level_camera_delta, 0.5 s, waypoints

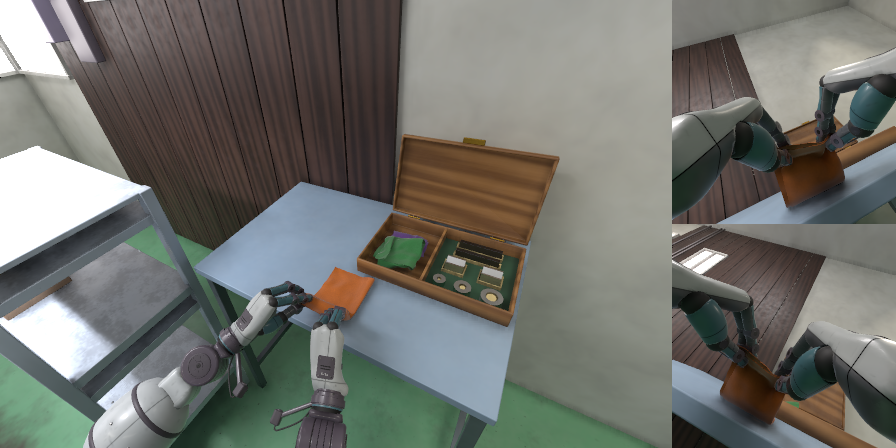R -52 620 445, 16 35 92, 9 -94 34, 0, tips 22 47 154, 31 64 155, 6 59 154. L -129 614 493, 75 35 57, -25 94 -24, 0, tips 22 -51 154, 32 -67 156, 5 -60 154. Base. Camera 1554, -5 61 79, 100 8 0

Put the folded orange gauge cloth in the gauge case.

R574368620469500519500t504537483i497474488m501490494 L574369618469501519500t503463483i496527487m502511494 B500500500
